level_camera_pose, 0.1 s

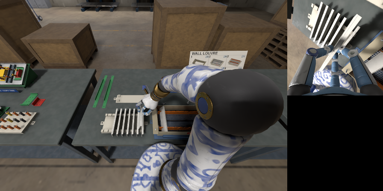R -12 551 359, -46 89 1, 89 46 0, 1, tips 0 -13 146, 5 3 146, -6 3 146. Base. Head 0 49. Camera 1546, 0 75 66, 100 0 0
R497638340454589501589546500001t500500500i500500500m500500500 B500500500 E500500

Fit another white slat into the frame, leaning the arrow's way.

R514639340447585501585553500000t500513493i483490488m515492490
